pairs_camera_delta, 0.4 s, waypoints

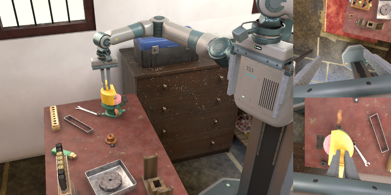R -210 -56 1631, 1 85 52, -96 15 -23, 13. L 273 8 794, 1 85 52, -61 -41 68, 128. Base. Camera 972, -1 -85 -52

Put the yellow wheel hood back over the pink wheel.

R: position x=+1 y=+8 z=+5 rotation rx=+0.2 ry=-0.4 rz=+0.0 grip=-13 | L: position x=+0 y=+0 z=+0 rotation rx=+0.0 ry=+0.0 rz=+0.1 | base forward=+0 left=+0 turn_left=+0.0
